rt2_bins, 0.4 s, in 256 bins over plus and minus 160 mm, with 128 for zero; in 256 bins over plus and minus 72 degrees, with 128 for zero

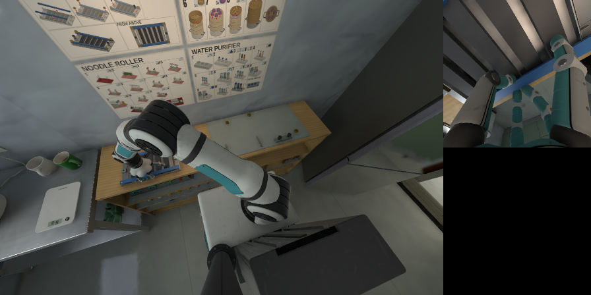R 407 467 837, 0 0 -100, -100 0 0, 17, tips 0 -17 146, 89 -29 146, 10 13 147, -10 13 147, -89 -29 145. Base. Camera 6 170 1631, 49 -15 -86, -30 -96 0

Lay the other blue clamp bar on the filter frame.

0 128 128 128 128 128 128 223 128 114 135 128 128 128 129 137 131 127 137 132 128 128 128 128 128 128
